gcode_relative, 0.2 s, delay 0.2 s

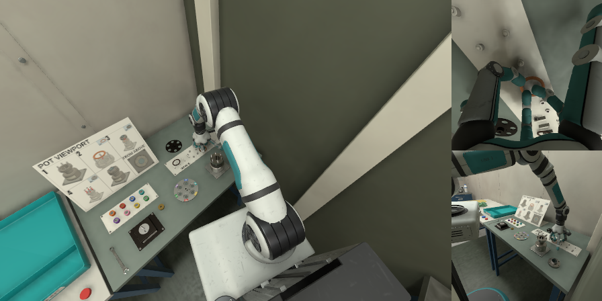R 687 8 15, 2 -5 -100, -54 84 -5, 18, tips 0 -17 132, 113 -37 129, 10 13 133, -10 13 133, -113 -37 129. Camera 11 157 885, 55 -24 -80, -40 -92 0

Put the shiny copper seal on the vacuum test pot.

G91 G1 X-0.2 Y0.4 Z-2.6 A0.3 B-0.5 C0.0 S17.8
